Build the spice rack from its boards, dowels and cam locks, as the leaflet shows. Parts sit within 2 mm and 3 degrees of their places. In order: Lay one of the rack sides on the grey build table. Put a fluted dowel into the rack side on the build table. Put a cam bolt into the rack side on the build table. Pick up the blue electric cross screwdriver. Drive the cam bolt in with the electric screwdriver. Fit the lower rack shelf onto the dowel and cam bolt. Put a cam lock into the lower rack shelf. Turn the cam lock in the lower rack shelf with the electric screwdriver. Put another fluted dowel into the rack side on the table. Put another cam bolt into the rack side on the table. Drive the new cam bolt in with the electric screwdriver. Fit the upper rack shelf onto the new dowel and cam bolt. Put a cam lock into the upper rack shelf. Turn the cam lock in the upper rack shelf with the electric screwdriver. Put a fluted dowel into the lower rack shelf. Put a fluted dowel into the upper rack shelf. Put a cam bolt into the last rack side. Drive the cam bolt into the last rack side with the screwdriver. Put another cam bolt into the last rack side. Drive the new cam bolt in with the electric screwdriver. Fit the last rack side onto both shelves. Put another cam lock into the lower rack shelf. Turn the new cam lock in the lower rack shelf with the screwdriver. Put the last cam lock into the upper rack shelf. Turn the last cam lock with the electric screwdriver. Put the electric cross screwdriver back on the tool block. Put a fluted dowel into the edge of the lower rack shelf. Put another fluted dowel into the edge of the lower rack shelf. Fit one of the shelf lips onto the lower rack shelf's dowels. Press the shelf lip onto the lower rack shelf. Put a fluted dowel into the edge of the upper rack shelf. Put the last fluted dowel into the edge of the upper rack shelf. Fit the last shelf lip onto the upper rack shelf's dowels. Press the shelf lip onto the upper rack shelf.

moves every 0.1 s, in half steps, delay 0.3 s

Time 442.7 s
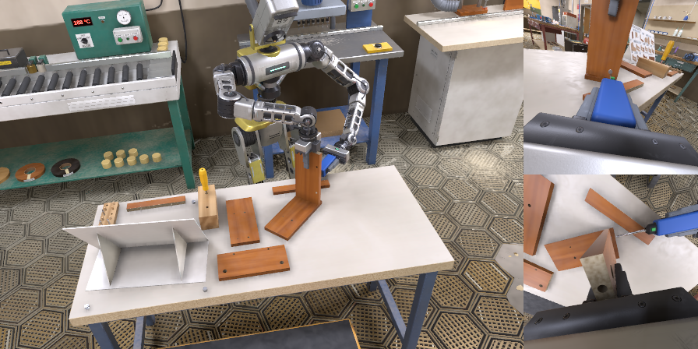C538 R528750583500600500561500579016e458686598 L547783619438510422422501562042e602743723

L495502491
L492500488
L489500485
L486500481
R499530502 L488502487
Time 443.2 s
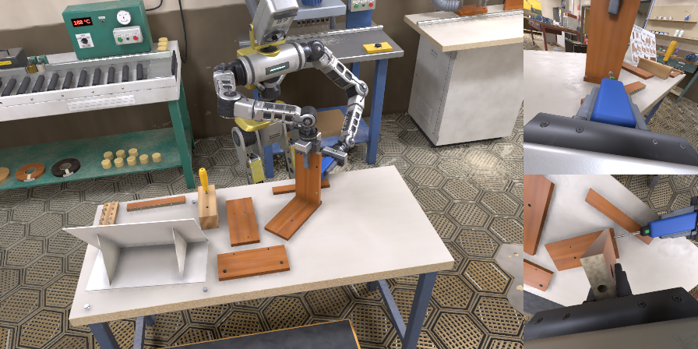C538 R528750583500600499561500579016e458686598 L545783617439509422421501562042e600745720

L486500486
hold
L486498488
L486496486
L487496484
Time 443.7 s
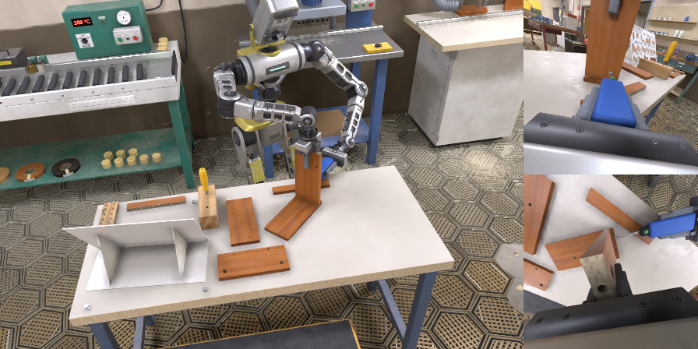C538 R528750583500600499561501579016e458687598 L545783616439509422421501562042e600745719

L490496483
L492498484
L492500484
L489502485
L489504485
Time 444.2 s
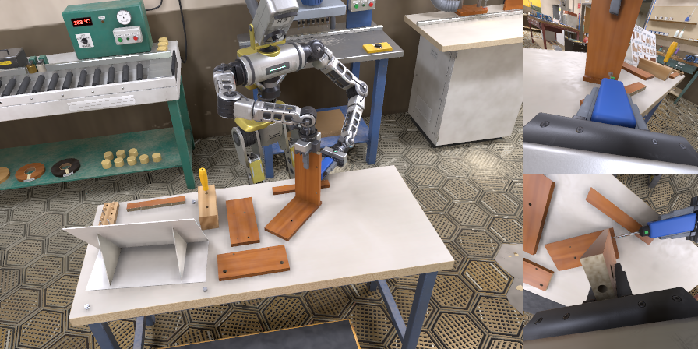C538 R528750582500600499561501579016e458687598 L545783616438510422422499562042e600744719

L486504486
L486502488
hold
L486500488
L486498488
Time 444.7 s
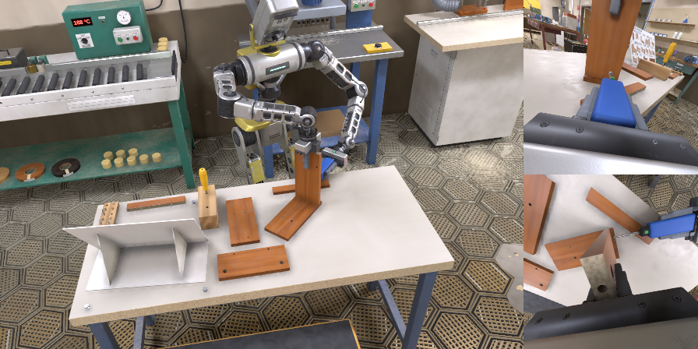C538 R528750582500600499561501579016e458687598 L545783616438508422421499562042e600745719

L486498486
L489498485
hold
L488500487
R500524504 L492500492
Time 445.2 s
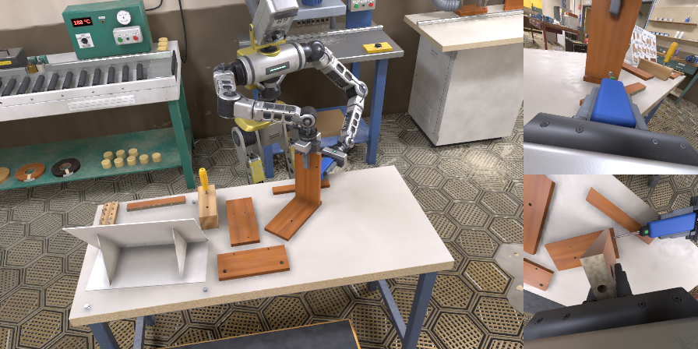C538 R528750582500600499561501579016e458687598 L545783616439509421421499561042e600745719

R500518504 L499500502
R500512504e500500500 L510500513e511488509
R500508504e500498500 L520500525
R500504504e500498500 L528500537
R501502503 L531500541
